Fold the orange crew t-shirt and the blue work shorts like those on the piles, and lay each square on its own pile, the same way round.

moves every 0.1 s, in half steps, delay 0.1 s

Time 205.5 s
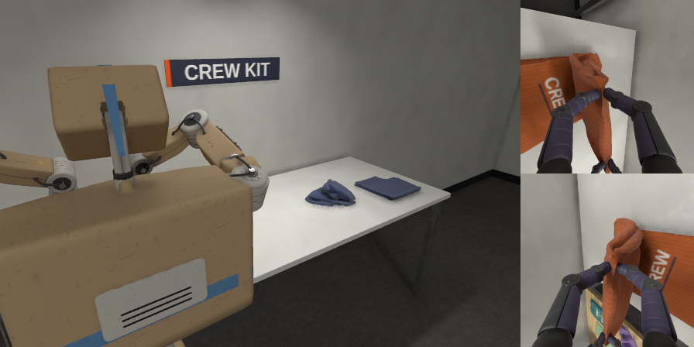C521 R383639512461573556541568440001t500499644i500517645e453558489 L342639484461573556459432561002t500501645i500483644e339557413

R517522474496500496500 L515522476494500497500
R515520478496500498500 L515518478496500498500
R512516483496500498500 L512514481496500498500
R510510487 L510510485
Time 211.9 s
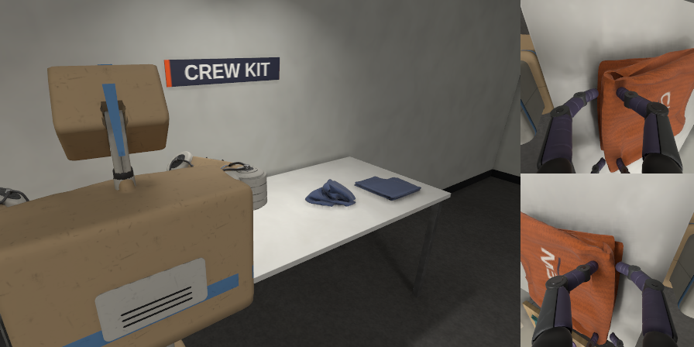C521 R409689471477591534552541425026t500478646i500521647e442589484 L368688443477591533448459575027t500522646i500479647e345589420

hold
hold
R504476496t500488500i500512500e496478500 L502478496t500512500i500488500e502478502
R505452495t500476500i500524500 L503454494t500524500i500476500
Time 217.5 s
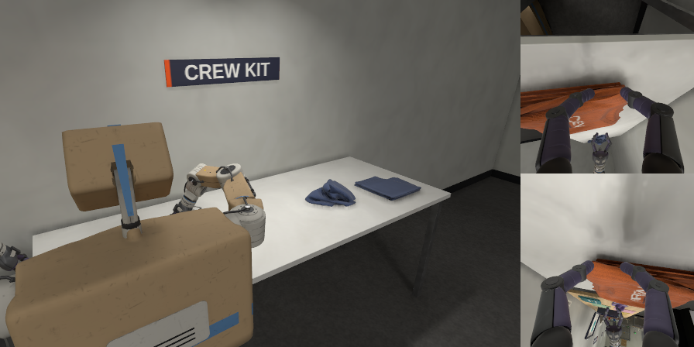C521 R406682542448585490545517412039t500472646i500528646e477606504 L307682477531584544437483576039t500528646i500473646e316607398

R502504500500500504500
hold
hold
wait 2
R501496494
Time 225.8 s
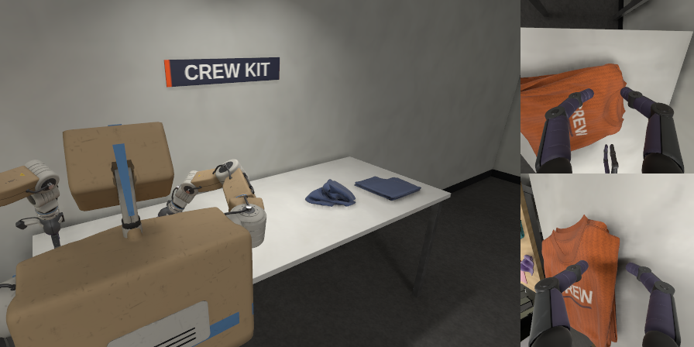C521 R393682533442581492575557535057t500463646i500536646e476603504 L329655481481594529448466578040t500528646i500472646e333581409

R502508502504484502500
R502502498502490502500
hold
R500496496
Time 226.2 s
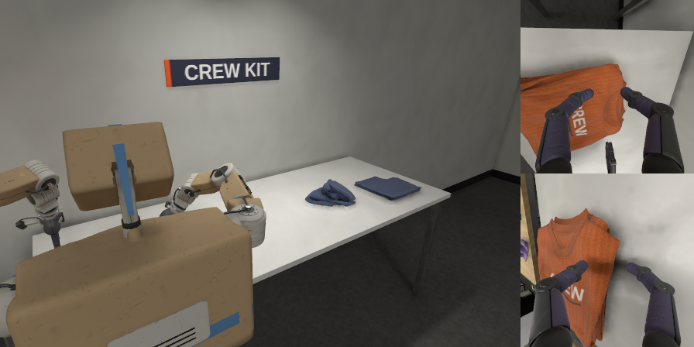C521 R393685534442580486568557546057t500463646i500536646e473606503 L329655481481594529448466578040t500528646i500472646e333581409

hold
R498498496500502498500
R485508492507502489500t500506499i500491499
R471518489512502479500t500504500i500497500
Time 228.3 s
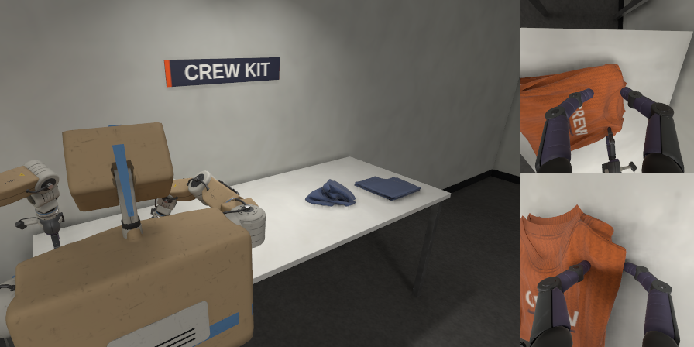C521 R384693532456590496577540550050t500467646i500533647e455610496 L329655481481594529448466578040t500528646i500472646e333581409

R502496496t500499500
hold
hold
hold
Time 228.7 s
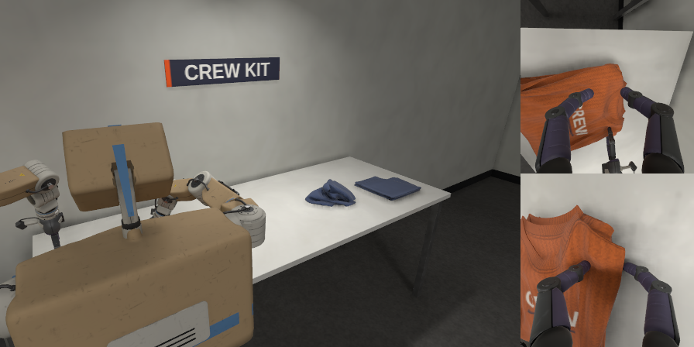C521 R384693532456590496577540550050t500466646i500533647e455610496 L329655481481594529448466578040t500528646i500472646e333581409

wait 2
R504496496505500493500t500496500i500503500
R506494497510500485500
R505490495515500478500t500496500e449500468
R503488494517500472500
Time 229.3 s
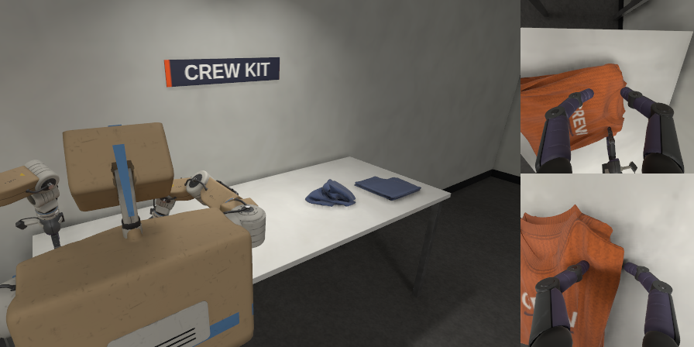C521 R384693533460592499579535551054t500464646i500534647e453609494 L329655481481594529448466578040t500528646i500472646e333581409

R501488492520500470500
R501486492519500472500
R501486492517500478500
R503492492510500487500
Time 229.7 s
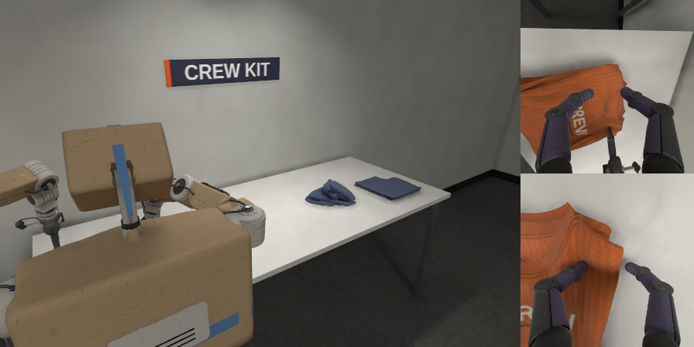C521 R384691533478597510583513554057t500462646i500535647e441609485 L329655481481594529448466578040t500528646i500472646e333581409

Rt500500501
R507498495
Rt500501501
Rt500501500
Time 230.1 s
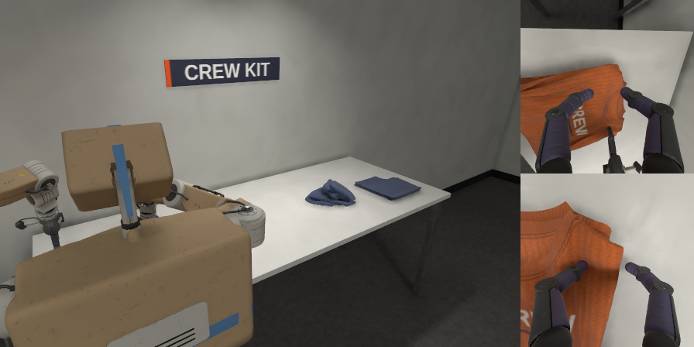C521 R384690533483598514583506555057t500462646i500535647e438610482 L329655481481594529448466578040t500528646i500472646e333581409

Rt500505500i500495500
R507498493t500505500
R507498493t500505500i500495500
R505500493498500502500t500506500i500495500
R503502494495500507500t500506500i500494500
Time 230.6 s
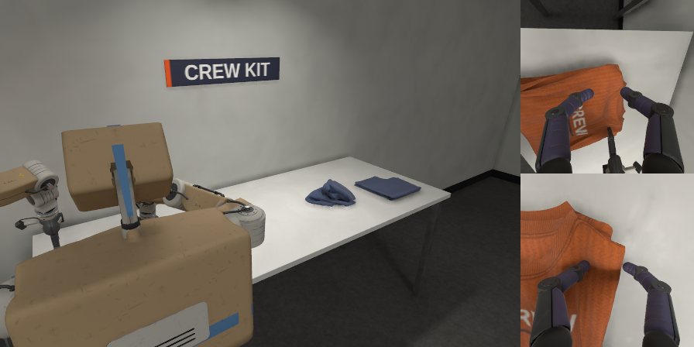C521 R384690532483598514583506555049t500466646i500531647e438610482 L329655481481594529448466578040t500528646i500472646e333581409

R503504494490502515500t500506500i500494500
R505504495488502519500t500506500i500494500
R505504495488500519500t500506500i500494500
R503502494490500515500t500506500i500494500
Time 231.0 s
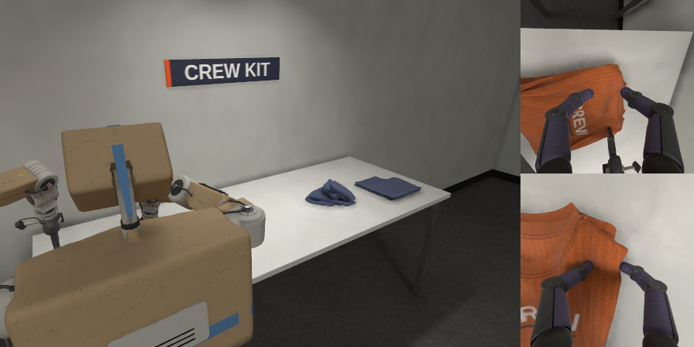C521 R383691532475596508583517554038t500471647i500525647e442609486 L329655481481594529448466578040t500528646i500472646e333581409

R501500492495500507500t500507499i500494499
R499496492502500498500t500507499i500494499
R499496492507500489500t500507499i500494499e462518467
R497494492510500485500i500495500e453522456
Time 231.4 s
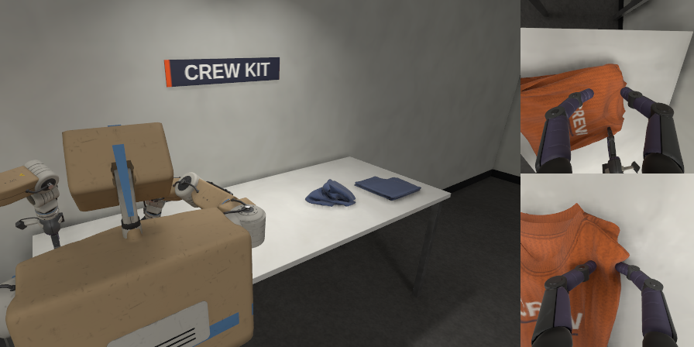C521 R382691531470595505582523553027t500476646i500519647e445609489 L329655481481594529448466578040t500528646i500472646e333581409

R497494490510500485500t500501499i500495500e455526454
R497494490510500487500i500495500
R499496490507500491500t500499500i500494500
R501496490i500494500
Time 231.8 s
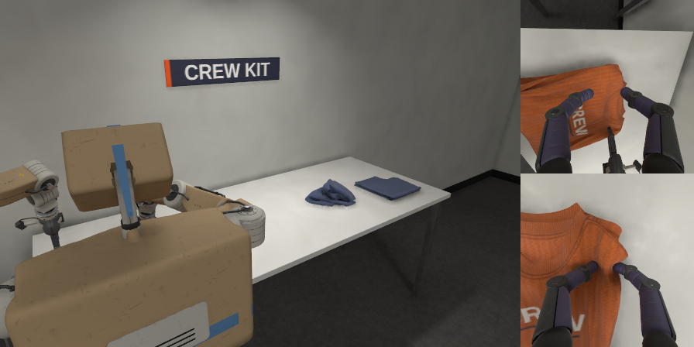C521 R381690530479597511583512554020t500479646i500516647e437612481 L329655481481594529448466578040t500528646i500472646e333581409

R505496493502500498500i500494500
R505498493i500494499
R505498493i500493499
Rt500499500i500493499
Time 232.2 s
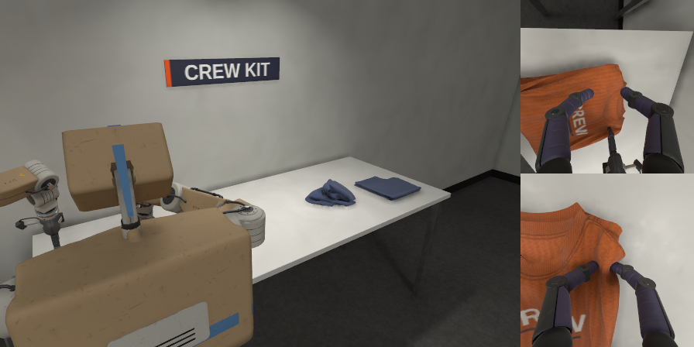C521 R381690530481597513584509554016t500478646i500511647e436612480 L329655481481594529448466578040t500528646i500472646e333581409

R505498493
Ri500494499
Ri500494499
Ri500494499
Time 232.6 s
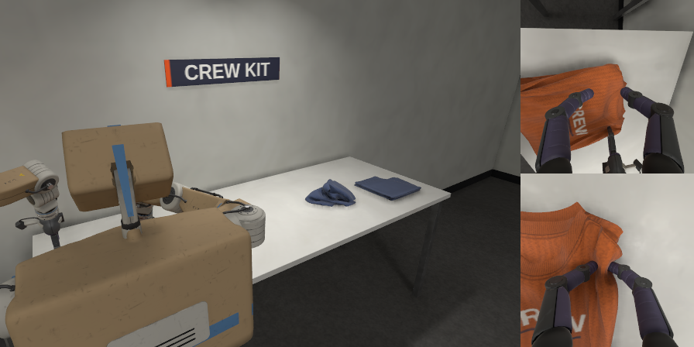C521 R380690530481597513584509554012t500477646i500506647e436612480 L329655481481594529448466578040t500528646i500472646e333581409

Rt500505499i500492496
Rt500517494i500477486
Rt500527488i500465474
Rt500528487i500463472
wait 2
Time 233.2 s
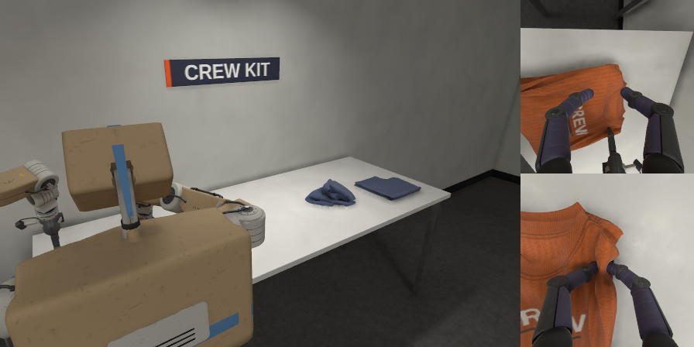C521 R380690530481597513584509554005t500481645i500502645e436612480 L329655481481594529448466578040t500528646i500472646e333581409

hold
R503498492498500504500
R501496492495498507500
R501496492495498507500
R501494492
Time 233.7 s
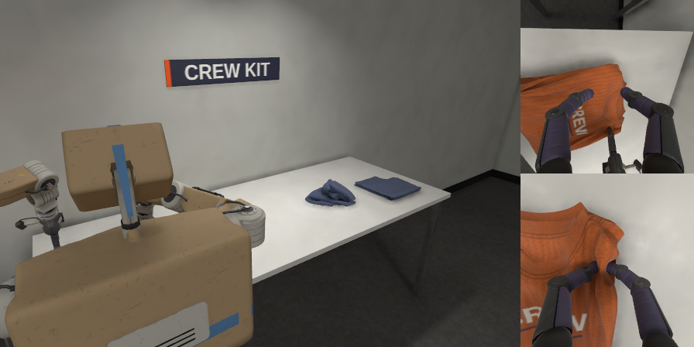C521 R380690529478597511583513555004t500481645i500502645e437612481 L329655481481594529448466578040t500528646i500472646e333581409

R501496490
hold
hold
hold
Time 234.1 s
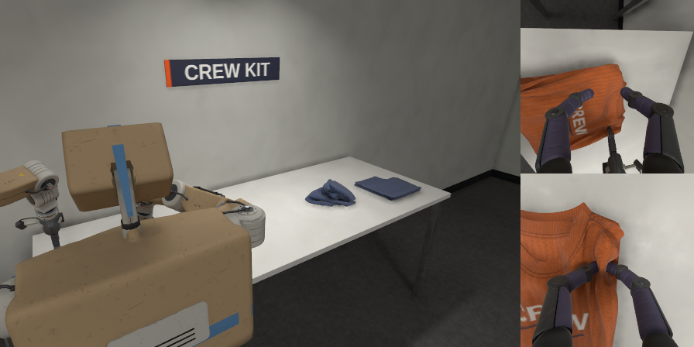C521 R379690529477597510583514555004t500481645i500502645e437611481 L329655481481594529448466578040t500528646i500472646e333581409

hold
R505496495
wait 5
R509498493
R511498493
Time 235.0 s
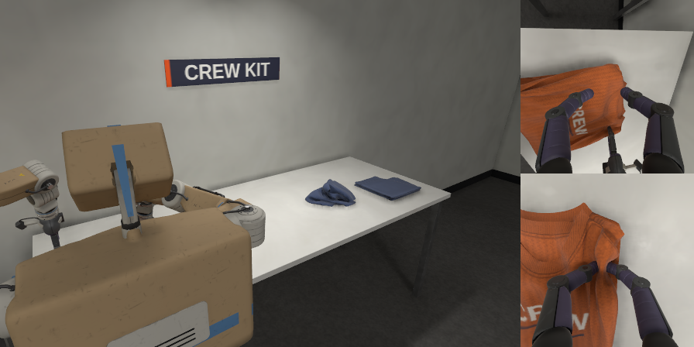C521 R379690529477597510583514555004t500481645i500502645e437611481 L329655481481594529448466578040t500528646i500472646e333581409

hold
hold
hold
R507498495495500505500
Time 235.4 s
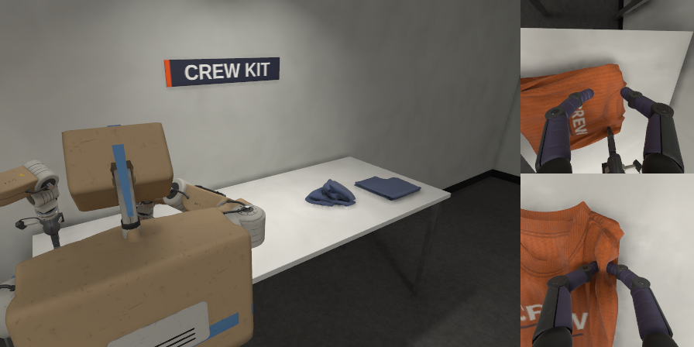C521 R379690529477597510583514555004t500481645i500502645e438610482 L329655481481594529448466578040t500528646i500472646e333581409

R509498495490500513500
R510498497485500522500
R512496497483500528500
R512496499480500530500
